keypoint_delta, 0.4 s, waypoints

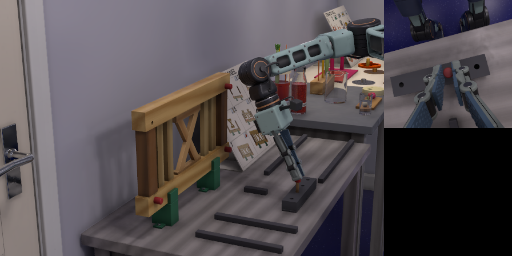R 263 571 1569, 38 91 -18, -43 0 -90, 14. Base. Camera 1419, 0 28 96, 100 2 0

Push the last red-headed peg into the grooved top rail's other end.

R490452474467512500479512526 B500500500
